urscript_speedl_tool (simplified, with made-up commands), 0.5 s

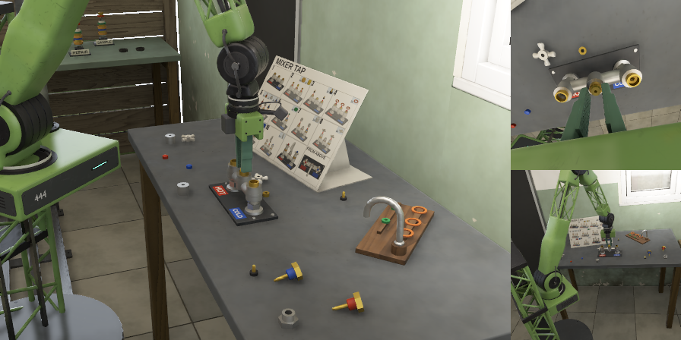R -23 539 1231, 0 100 0, 36 0 -93, 20. Base. Camera 616, 0 40 92, 100 0 0

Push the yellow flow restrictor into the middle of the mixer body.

speedl(in_tool([0.000, 0.000, -0.009, 0.00, 0.00, 0.00]), a=5)
rq_move(205)
set_base([0.000, 0.000, 0.000])
